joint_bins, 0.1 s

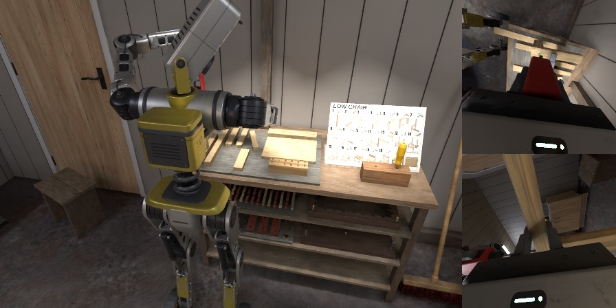R joints 64 5 -86 38 -7 62 -22, 531 118 991, -9 100 0, -1 0 -100, 29. L joints 120 27 -106 84 -63 90 145, 477 116 1161, 1 -2 -100, 100 3 1, 42. Torso joints 469. Base. Camera -807 -407 1620, 81 25 -53, 26 -96 -4

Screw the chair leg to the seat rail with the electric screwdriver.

128 128 128 128 128 128 128 2 128 128 128 128 128 128 128 74 128 128 128 128
